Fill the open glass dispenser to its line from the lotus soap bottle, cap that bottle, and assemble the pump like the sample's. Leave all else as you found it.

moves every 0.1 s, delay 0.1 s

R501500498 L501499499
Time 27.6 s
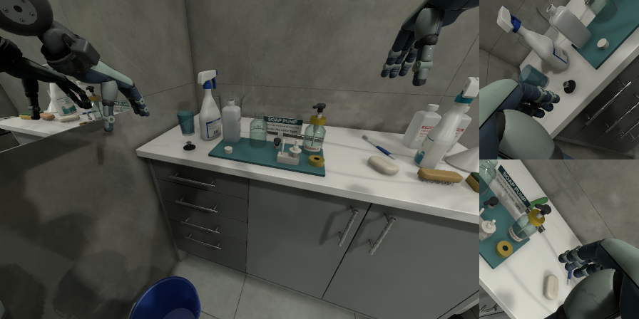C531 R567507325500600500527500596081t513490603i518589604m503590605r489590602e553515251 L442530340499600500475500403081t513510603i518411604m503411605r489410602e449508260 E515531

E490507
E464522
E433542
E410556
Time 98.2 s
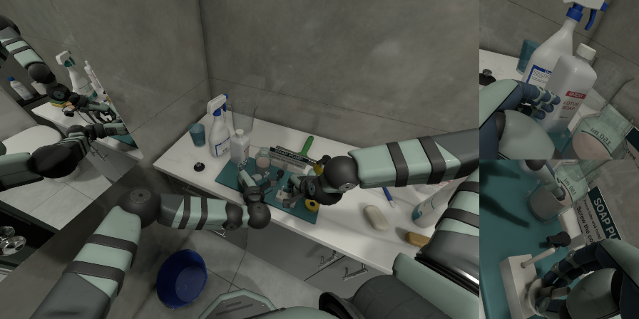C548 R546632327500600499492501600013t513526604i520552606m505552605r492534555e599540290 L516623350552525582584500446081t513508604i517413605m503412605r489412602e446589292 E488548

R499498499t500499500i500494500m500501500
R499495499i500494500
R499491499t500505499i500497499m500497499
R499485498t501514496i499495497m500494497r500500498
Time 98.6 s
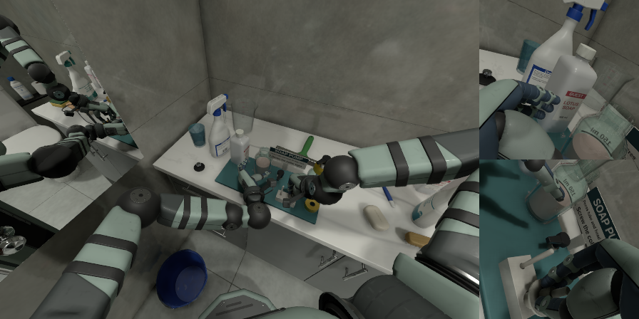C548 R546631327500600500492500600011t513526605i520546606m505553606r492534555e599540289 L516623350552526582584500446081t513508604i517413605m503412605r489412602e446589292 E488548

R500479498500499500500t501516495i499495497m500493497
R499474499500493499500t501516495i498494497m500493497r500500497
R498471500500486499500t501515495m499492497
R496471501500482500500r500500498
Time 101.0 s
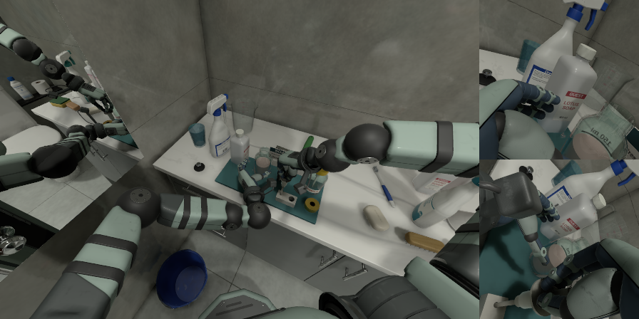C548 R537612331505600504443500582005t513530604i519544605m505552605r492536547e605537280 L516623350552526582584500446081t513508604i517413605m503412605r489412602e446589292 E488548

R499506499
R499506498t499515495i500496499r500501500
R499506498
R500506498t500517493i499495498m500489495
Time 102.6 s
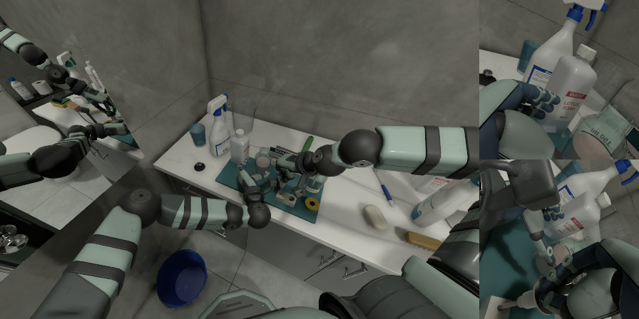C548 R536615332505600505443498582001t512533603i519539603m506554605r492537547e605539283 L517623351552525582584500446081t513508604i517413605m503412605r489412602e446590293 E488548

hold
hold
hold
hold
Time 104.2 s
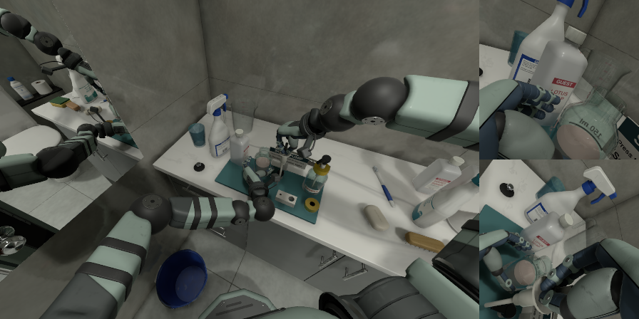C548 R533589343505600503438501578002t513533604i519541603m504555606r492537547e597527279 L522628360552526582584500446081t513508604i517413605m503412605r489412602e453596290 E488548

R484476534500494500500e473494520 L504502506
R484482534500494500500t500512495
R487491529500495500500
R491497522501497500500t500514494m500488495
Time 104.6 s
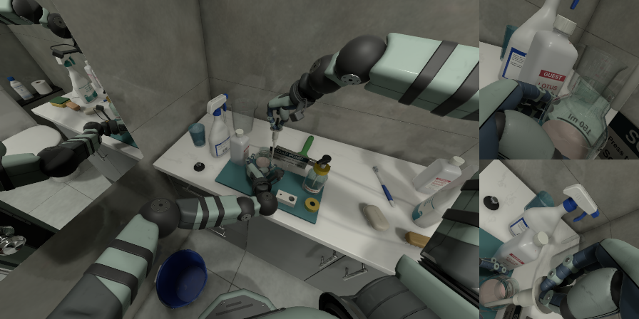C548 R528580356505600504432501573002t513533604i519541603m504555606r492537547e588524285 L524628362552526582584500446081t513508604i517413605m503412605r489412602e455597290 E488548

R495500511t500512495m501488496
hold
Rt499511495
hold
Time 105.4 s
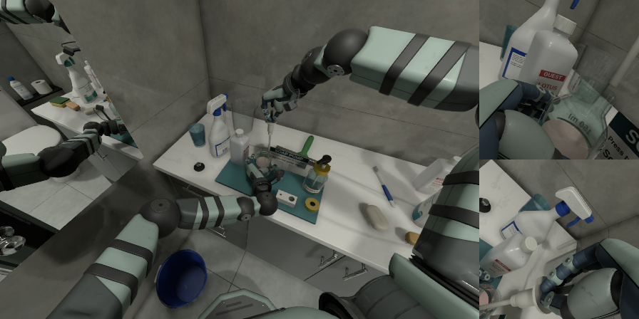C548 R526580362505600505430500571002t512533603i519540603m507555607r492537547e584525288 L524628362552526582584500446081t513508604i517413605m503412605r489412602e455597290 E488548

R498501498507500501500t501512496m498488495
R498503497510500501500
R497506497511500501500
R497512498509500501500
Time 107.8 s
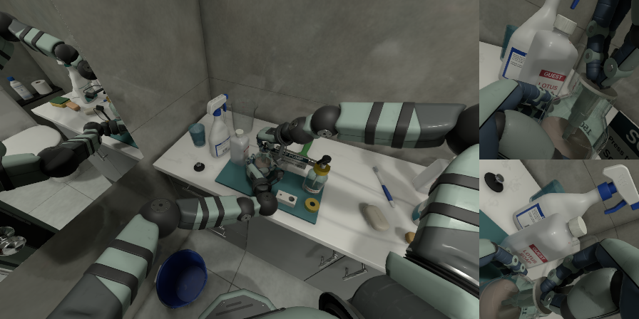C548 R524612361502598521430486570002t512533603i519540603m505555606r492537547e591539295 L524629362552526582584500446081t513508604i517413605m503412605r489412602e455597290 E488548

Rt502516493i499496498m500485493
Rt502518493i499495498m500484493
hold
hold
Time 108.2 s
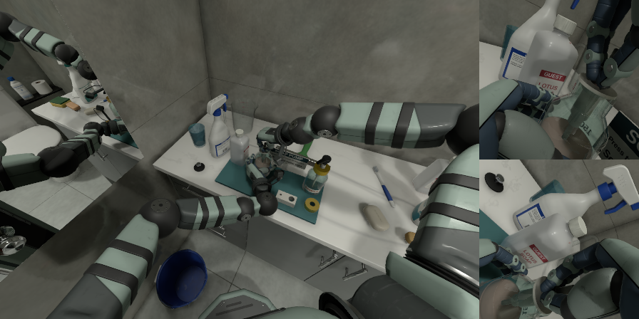C548 R524612361502598521430486570001t512533603i519540603m506555606r492537547e591539295 L524629362552526582584500446081t513508604i517413605m503412605r489412602e455597290 E488548

Rt502517492
hold
Rt502516493m498485493 Lt500498501i500501501
Rt501507497i499498499m499493497 Lt500492501i500507501m500504500r500503500
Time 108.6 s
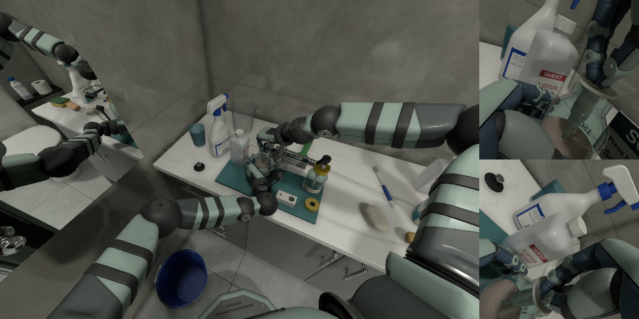C548 R524612361502598521430486570001t512534603i519540603m506555606r492537547e591539295 L524629362552526582584500446081t513508604i517413605m503412605r489412602e455597290 E488548

R499500498t500500501i500501500m501500500 L500499500r500504500
R500499499t500499500m501501500 Lt500494500m500505500r500504500
R500499499t500499500i500501500 L500500500t500497500m500505500r500504500
R500497499t500499500i500501500m500501500 L500500500t500496500i500498500m500505500r500504500
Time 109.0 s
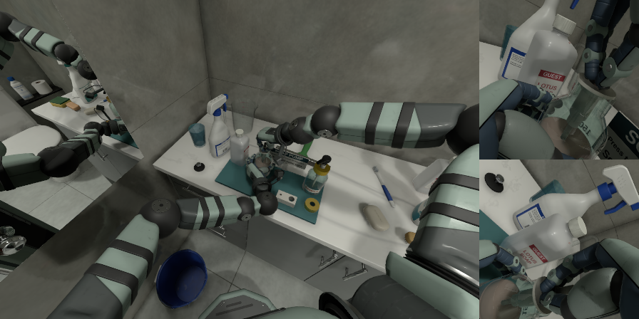C548 R524612361502598521430486570004t512532604i519541603m506557607r492537547e591539295 L524629363552526582584500446071t513501605i517419606m503416605r489416602e455597290 E488548

R499494498t500498500i500502500m500501500 Lt500495500m500505500r500504500
R499487498t501493500i501508501m500505499r500499501 L500499500m500505500r500504500
R499480498t501488500i502517501m500507498r500499504 Lt500496500m500499500r500504500
R502472493500496499500t501487500i501522501m499510497 L500499499t500494500i500503500m500502500
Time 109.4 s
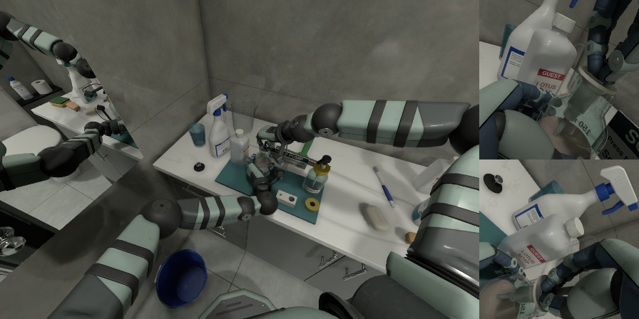C548 R524610361502598521430486570008t512530604i519543603m506559607r492536547e591537294 L524629363552526582584500446066t513497605i517417605m503420605r489420602e456597289 E488548

R507466486498492499500t500487501i501527500m499512498r500499504 Lt500484500i500509501m500504500r500501500
R515465477497489499500t500488501i500527499m499513498r500499504 Lt501476498i500513501m500508499r500503500
R522468470496487499500t500488500i497526497m499514498r500499504 Lm500508500
R527476464496486499500t500488500i496522496m500513498r500499504 Lt501476498i500512501m500510500r500504500
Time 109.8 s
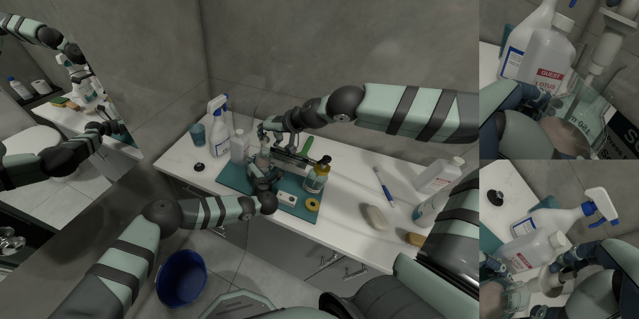C548 R527597356501598519423488563045t512515605i521570604m505574604r492535552e596533287 L524629363552526581584500446062t513495605i517421606m503420605r489420602e456597289 E488548

R530484461496486498500i496514497m500510499e531514472
R532495461496486498500i497505499m501506500e532527477 Lt501477497
R533504462496486498500i498498502m502502501e532538482 Lt501476497r500504500
R533514465496486499500i498493503m502500501e528545486
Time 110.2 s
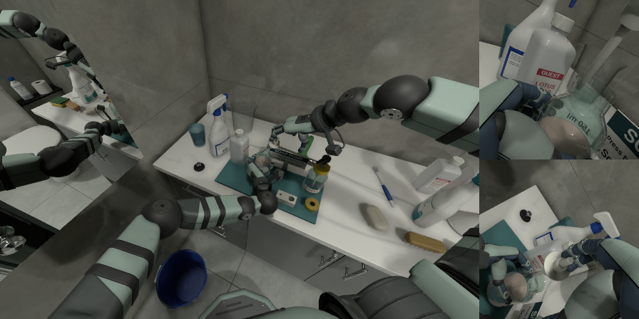C548 R539590341499599515412493546073t512504605i518593600m504586603r492534556e609539275 L524629363552526582584500446061t513495605i517421606m503421605r489421602e456597290 E488548

R532522468495486499500i502488504m501493502e522546489
R531530471495486498500i503487503m500491502e515540490
R529535475496486498500i503490502m500491501e510534490
R526539479496485498500m500494500
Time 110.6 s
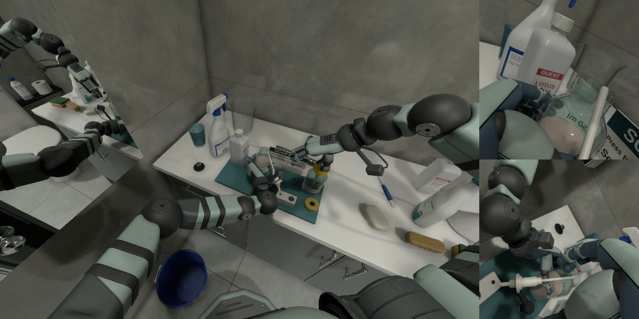C548 R554600327498600508403496525064t512503605i519579605m505581605r492534556e620561268 L524629363552526582584500446061t513495605i517421606m503421605r489421602e455597290 E488548

R524541483496486498500m500496500
R520541487496486498500
R517541489496487498500
R514535492497489499500
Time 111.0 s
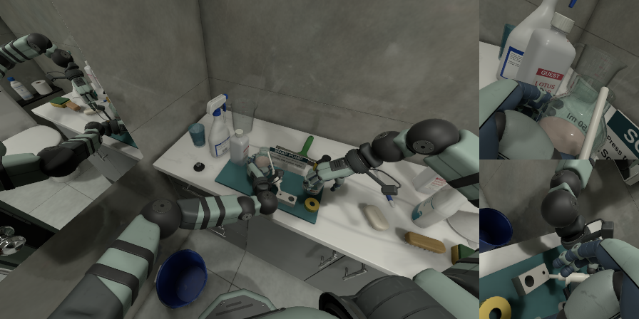C548 R564618320499600503400499505061t512503604i520576605m505576605r492534556e622568266 L524629363552526582584500446061t513495605i517421606m503421605r489421602e455597290 E488548

R510527495498492499500
R506515497499495499500
R501505498 Lr501505501
hold
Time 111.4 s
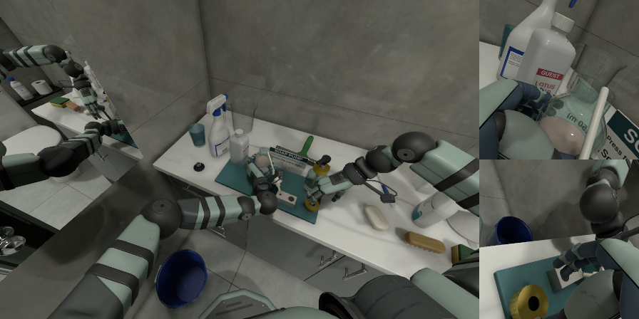C548 R568628319500600500400500495061t512503604i520576605m505575605r492534556e621568267 L524629363552526582584500446061t513495605i517421606m503421605r489421602e455597290 E488548

R499499499
hold
R499498498500501500500t500501500i500498500m500499500 Lr500503500
R499489496497507502500t500505500i500494500m500495500
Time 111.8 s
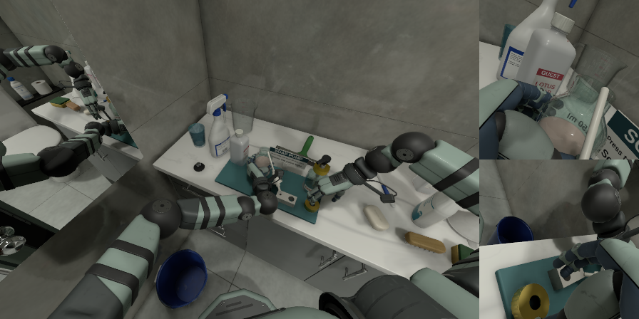C548 R568628319500600500400500495061t512503604i520576605m505575605r492534556e621568267 L524629363552526582584500446061t513495605i517421606m503421605r490421602e455597290 E488548

R499479494494515504500t500508500i500491500m500492500
R498472493492523506500t500511500i500489500m500489500
R495471493490528508500t500510500i500495500m500495500
R491471495489530509500t500504500i500495500m500495500e504517485
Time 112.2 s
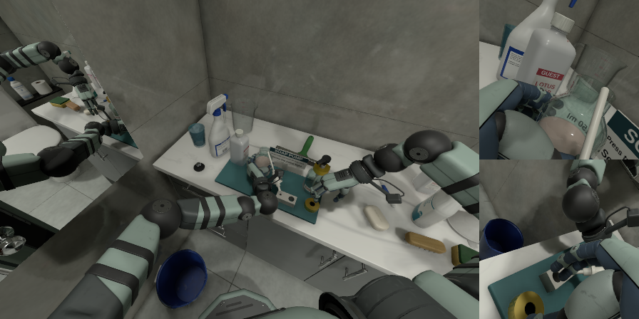C548 R567621317494600493401495515046t512510605i520568605m505568605r492534556e623573263 L524629363552526582584500446061t513495605i517421606m503421605r489421602e456597290 E488548

R488472497488530508500t500503500m500497500e502511489
R484474499488530508500t500502500e501509491
R481476502489530508500t500499500m500499500e501505493
R478480504489531509500t500503500i500498500m500498500e502500495
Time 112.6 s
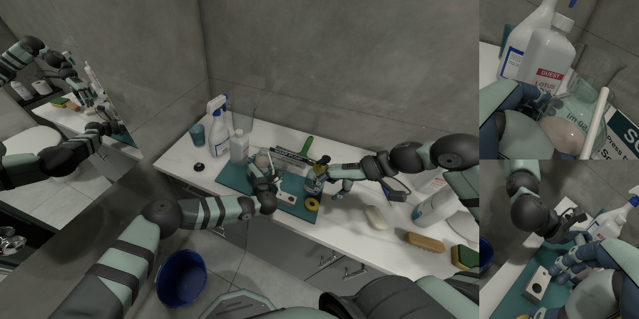C548 R561608316474595482421490560035t512515605i520563605m505563605r492534556e624580257 L524629363552526582584500446061t513495605i517421606m503421605r489421602e455597290 E488548

R476484507489531509500t500501500i500499500m500499500e501498500
R474489510488531509500t500501500m501500500
R474494513489530509500i500501500m500501500
R476501515489530509500
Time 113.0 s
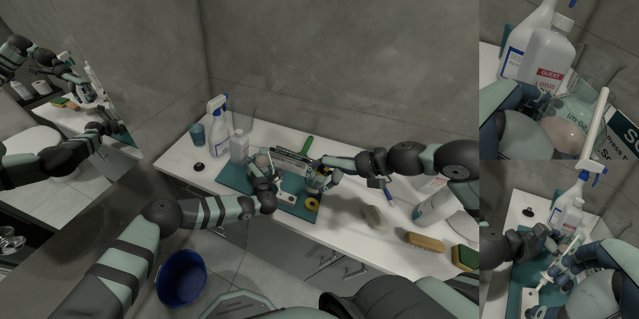C548 R551602320455587482455495589033t513516605i520562605m506562605r492534556e624578258 L524629363552526582584500446061t513495605i517421606m503421605r489421602e455597290 E488548

R479507517489531509500
R483513519489531509500
R487518519489530509500
R491521519489530509500
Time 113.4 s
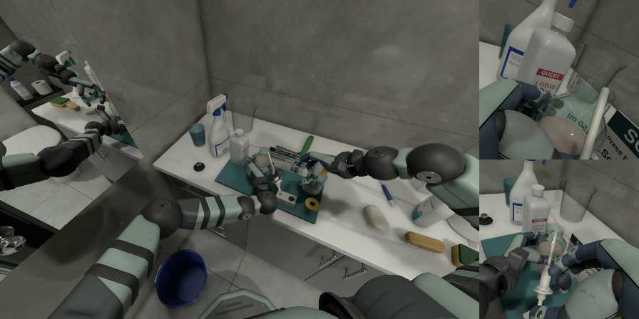C548 R543604327440580490492506599034t512516605i520563605m505563605r492534556e623573262 L524629363552526582584500446061t513495605i517421606m503421605r489421602e456597290 E488548

R495523518489530508500
R499524517489531508500
R501524516489531509500
R503523514490529508500
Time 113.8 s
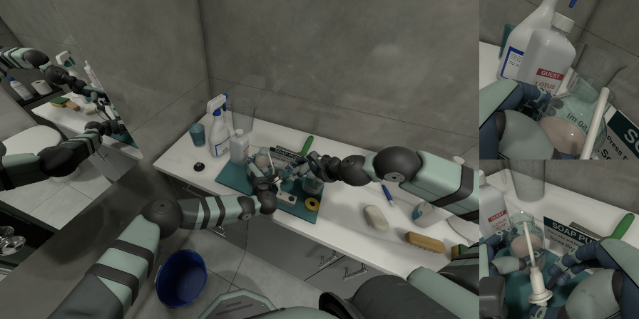C548 R541614336430571506532524591034t512516605i520563605m505563605r492534556e620565270 L524629363552526582584500446061t513495605i517421606m503421605r489421602e456597290 E488548

R504521512491525507500
R502513507494516505500
R500504502498507502500
hold
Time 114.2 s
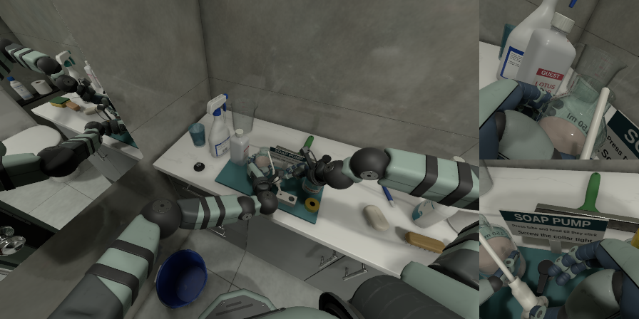C548 R542622341428566521557540572034t512516605i520563605m505563605r492534556e615560278 L524629363552526582584500446061t513495605i517421606m503421605r489421602e456597289 E488548

R500499498
hold
R498500499t500501500i500498500m500498500
R491504501t500506499r500500499
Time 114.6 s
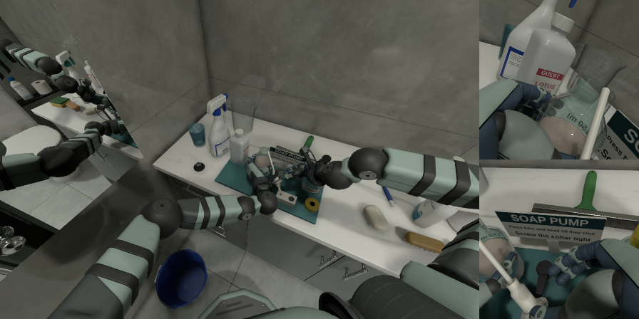C548 R542623341428566522558540571034t512516605i520563605m505563605r492534556e615560279 L524629363552526582584500446061t513495605i517421606m503421605r489421602e456597290 E488548

R486508503t500501500r500500499
R484511504r499500500
R485511503r500500501
R488508502
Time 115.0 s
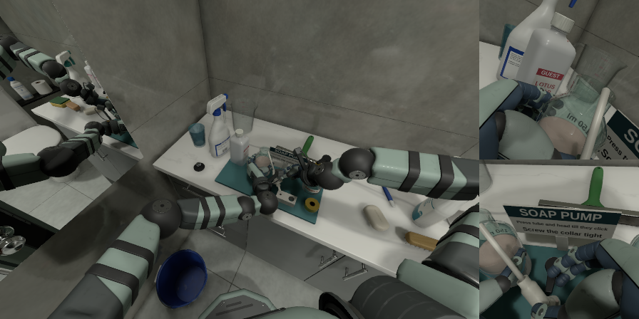C548 R538626343428566522558540571030t512518604i520561605m505561605r492534555e611558284 L524629363552526582584500446061t513495605i517421606m503421605r489421602e456597290 E488548

R492505501
R496502500
hold
R499499498
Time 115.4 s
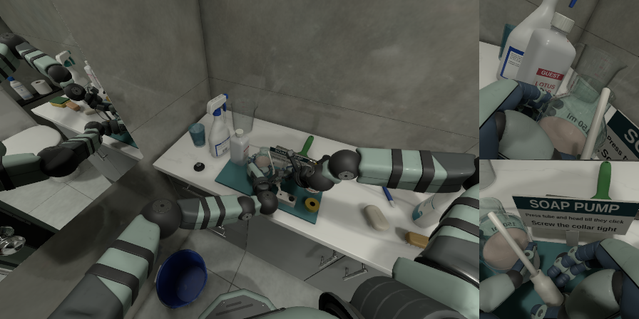C548 R535629344428566522559540571031t512518605i520561605m505561605r492534556e608557288 L524629363552526582584500446061t513495605i517421606m503421605r489421602e456597290 E488548

hold
R499500499t500502500i500498500m500498500
R499502500t501505500r500500499
R499503500t501512497i499495499m500495498r500500498
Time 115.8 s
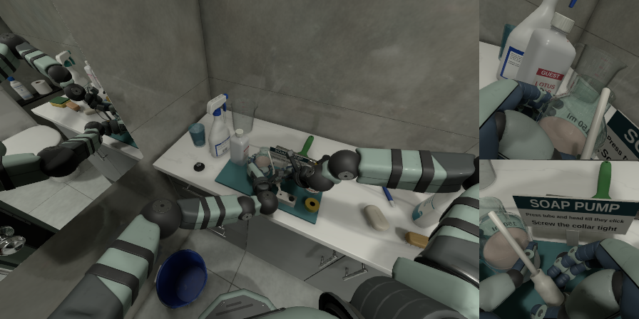C548 R535629344428566522558540571030t512518605i520561605m505561605r492534556e608557288 L524629363552526582584500446061t513495605i517421606m503421605r489421602e456597290 E488548

R499502500t500503500i500499500m500498500r500500499
Rt500497500m500501500
Rm500502501r500500501
Ri500501500
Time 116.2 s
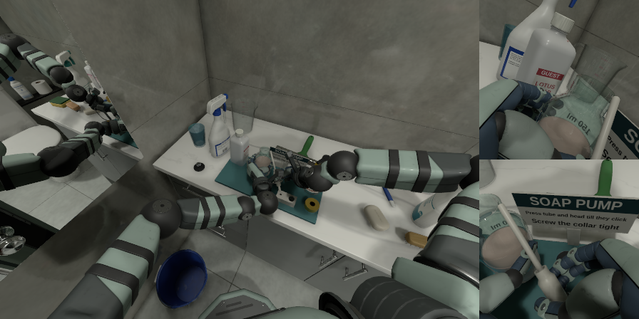C548 R535630344428566522558540571022t513523604i520558605m505558605r492534555e608557289 L524629363552526582584500446061t513495605i517421606m503421605r489421602e456597290 E488548

hold
hold
hold
hold
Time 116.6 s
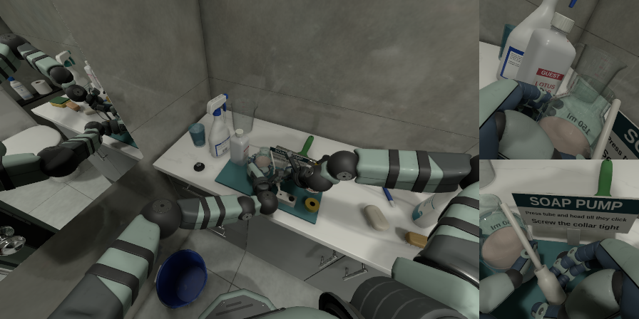C548 R535630344428566522558540571027t513519604i520559605m505559605r492534555e608557289 L524629363552526582584500446061t513495605i517421606m503421605r489421602e456597290 E488548

hold
hold
hold
hold
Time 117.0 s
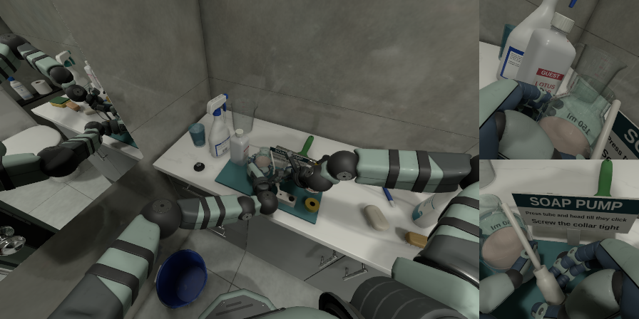C548 R535630344428566522558540571027t513519604i520559605m505559605r492534555e608557289 L524629363552526582584500446061t513495605i517421606m503421605r489421602e456597290 E488548

hold
hold
Li499511500m501509499r501505500
Rt500503500i500497500m500497500
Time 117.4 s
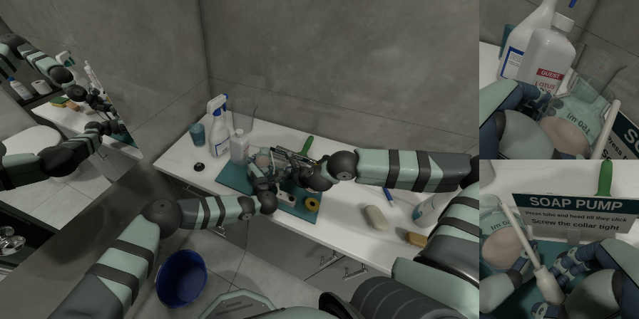C548 R535630344428566522558540571027t513519604i520559605m505559605r492534555e608557289 L524629363552526582584500446061t513495605i517421606m503421605r489421602e456597290 E488548

Rt500505500i500496500m500495500
Ri500496500
Rt500504500i500496500m500495500
R499497499t500503500i500496500m500495500
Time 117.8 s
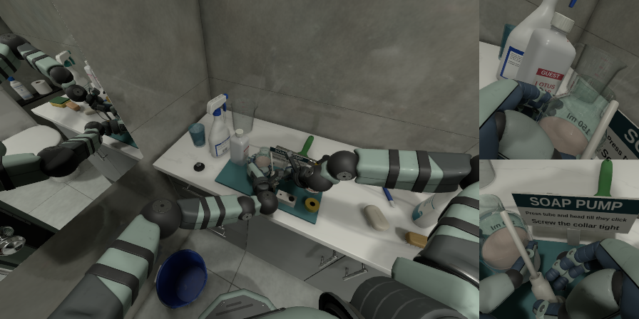C548 R535630344428566522558540571020t513523604i520556605m505555605r492534555e608557289 L524629363552526582584500446061t513495605i517422605m504421605r490421602e456597289 E488548

R500494498t500503500i500496500m500495500
R503487497t500503500i500496500m500495500
R507480496t500504500i500496500m500495500
R508473499i500495500m500495500
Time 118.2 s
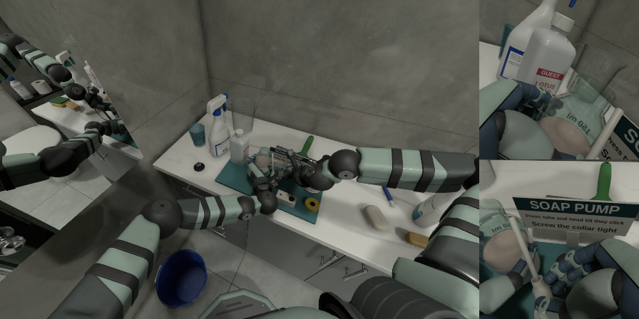C548 R535628344428566522558540571011t513526604i520551605m505549605r492534555e608557287 L524629363552526582584500446061t513495605i517422605m504421605r490421602e456597289 E488548

R508467503t499504500i500495500m500495500
R510462508498501498500t499504500i500495500m500495500
R514457511494504494500t500504500i500495500
R519457512491506489500t500504500i500496500
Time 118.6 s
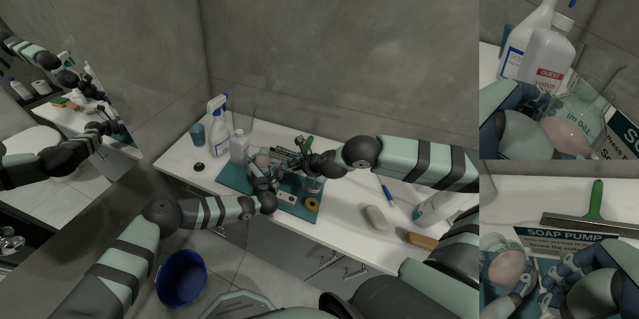C548 R540613346429567522560540569000t512531604i520545605m505543605r492534555e610550282 L524629363552526582584500446061t513495605i517422605m504421605r490421602e456597290 E488548

R523459512489508486500t500504500
R528465511487509485500e471458504
R533471510486509484500t500505499i499497499m500497499e466454501
R538478509487509484500t501511496i498494498m499495497r500500498e461456499
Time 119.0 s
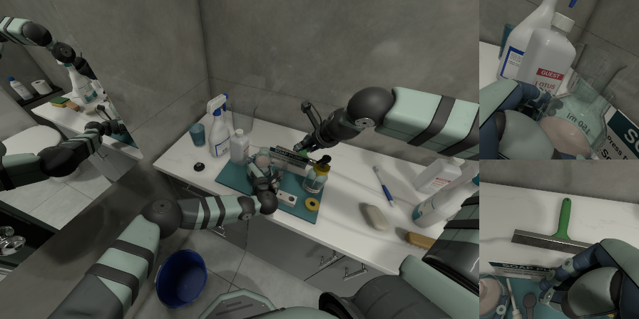C548 R550599351443581517572539557000t513534605i520542606m505542606r492534555e602537283 L524629363552526582584500446061t513495605i517422605m504421605r490421602e456597290 E488548

R541485509487509484500e459464502
R543493508487509484500t500503499i499498499m500498499r500500497e458475509
R543500508487509485500e455483515
R542508507487508485500r500500498e456495521
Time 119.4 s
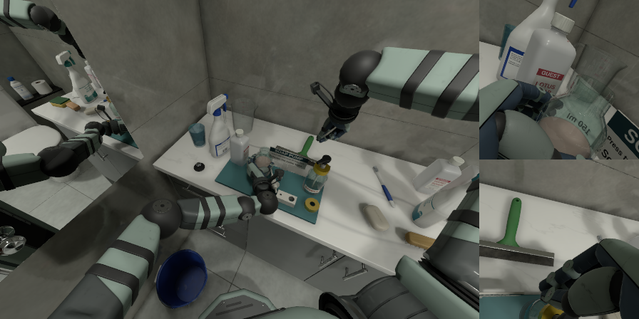C548 R570594356468595504588529538000t512535604i519541605m505541605r492534553e582521286 L524629363552526582584500446061t513495605i517422605m504421605r490421602e456597290 E488548

R540514506487508484500m500499499r500501498e458506528
R538521504487509484500r500501499e460517533
R536526503487509484500
R533531502488508485500i501501500r500500501
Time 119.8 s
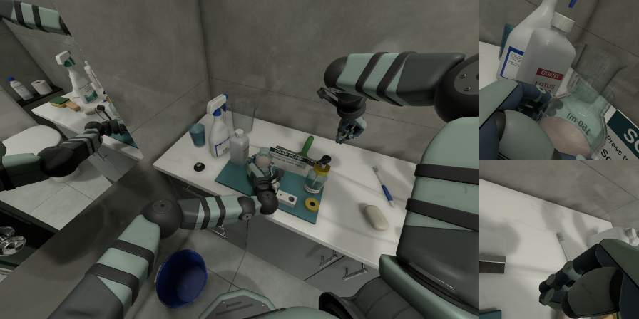C548 R587599358486598490596516524000t512534605i519540605m505541605r492535551e569523294 L524629363552526582584500446061t513495605i517422605m504421605r490421602e456597289 E488548

R530535501490506488500
R527540499493504492500
R524544497
R521546496
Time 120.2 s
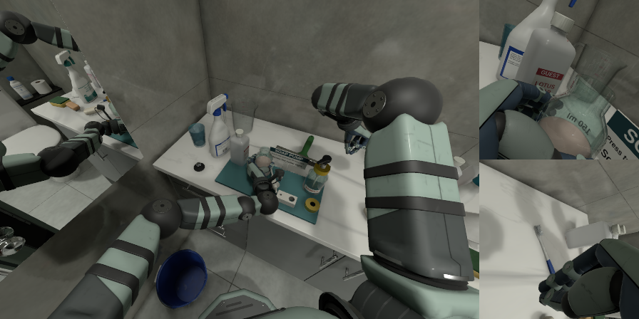C548 R600614358501597475599502514000t512534605i520540605m505541605r492535552e562538306 L524629363552526581584500446061t514495605i517422605m504421605r490421602e456597289 E488548

R515546495
R510540496501500499500
R505531496
R501520497 Li500510501m500508500r499505501
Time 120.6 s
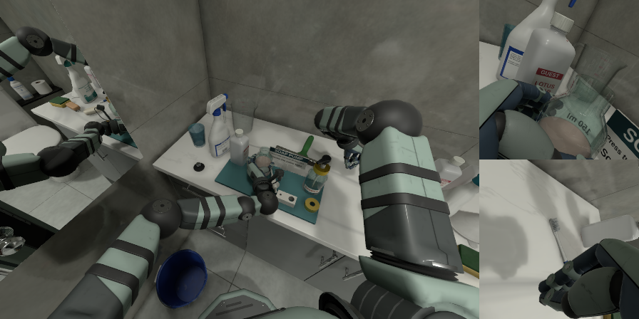C548 R607633357503597475599501514000t512534605i520540605m505541605r492535552e566549310 L524629363552526582584500446061t514495605i517422605m504421605r490421602e456597289 E488548

hold
hold
R500498498 Lr500504500
R500499498
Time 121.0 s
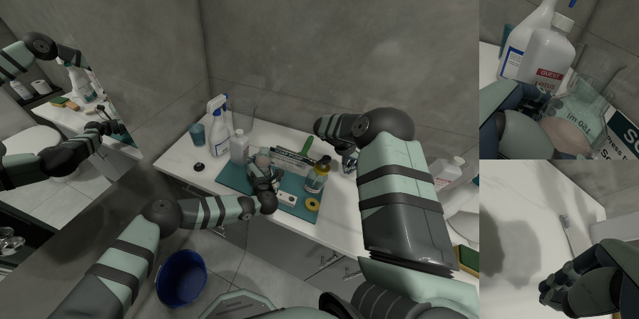C548 R608638357503597475599501514000t512534605i520540605m505541605r492535552e567552311 L524629363552526582584500446061t514495605i517421606m504421605r489422603e456597289 E488548

hold
hold
hold
hold
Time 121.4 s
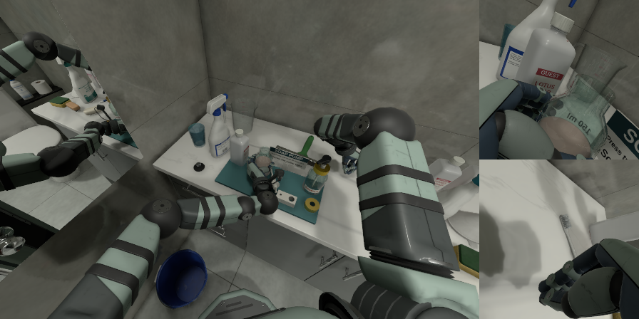C548 R608638357503597475599501514000t512534605i520540605m505541605r492535552e567552311 L524629363552526582584500446061t514495605i517421606m504421605r489422602e456597289 E488548

hold
hold
hold
hold
